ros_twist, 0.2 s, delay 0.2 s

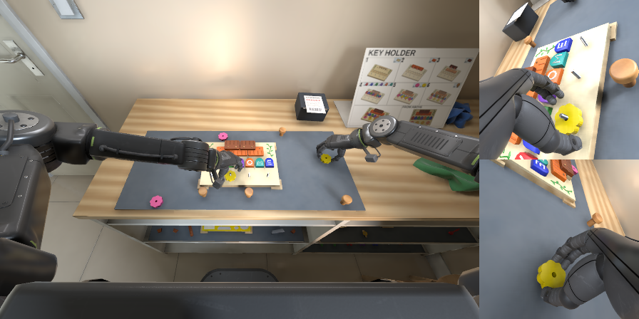R 528 -326 25, 0 0 -100, 49 87 0, 32, tips 13 18 104, 20 63 105, 5 62 105, -8 34 53, -18 33 48. L 445 31 43, 0 0 -100, -69 72 0, 54, tips 13 -7 105, 20 -74 105, 5 -74 105, -8 -34 50, -18 -34 45. Base. Head 0 54. Camera 128 -1 565, 59 0 -81, 0 -100 0

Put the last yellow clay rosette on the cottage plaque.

right_twist: {linear: {x: -0.066, y: 0.235, z: 0.049}, angular: {x: -0.01, y: 0.00, z: -0.22}}
right_gripper: {position: 0.017}
right_thumb: {thumb_x: 0.001, thumb_y: 0.018, thumb_z: -0.007}
right_index: {index_x: -0.001, index_y: -0.005, index_z: -0.001}
right_middle: {middle_x: 0.001, middle_y: -0.008, middle_z: 0.000}
right_ring: {ring_x: 0.000, ring_y: 0.000, ring_z: -0.005}
right_little: {little_x: -0.001, little_y: 0.000, little_z: -0.006}
left_twist: {linear: {x: -0.071, y: 0.191, z: 0.020}, angular: {x: 0.00, y: 0.00, z: -0.19}}
left_gripper: {position: 0.054}
left_thumb: {thumb_x: 0.000, thumb_y: 0.000, thumb_z: 0.000}
left_index: {index_x: 0.000, index_y: 0.000, index_z: 0.000}
left_middle: {middle_x: 0.000, middle_y: 0.006, middle_z: 0.000}
left_ring: {ring_x: 0.000, ring_y: 0.000, ring_z: 0.000}
left_little: {little_x: -0.001, little_y: 0.002, little_z: 0.006}
cmd_vel: {linear: {x: 0.000, y: 0.000}, angular: {z: 0.00}}
head: {pan: 0.00, tilt: 0.00}
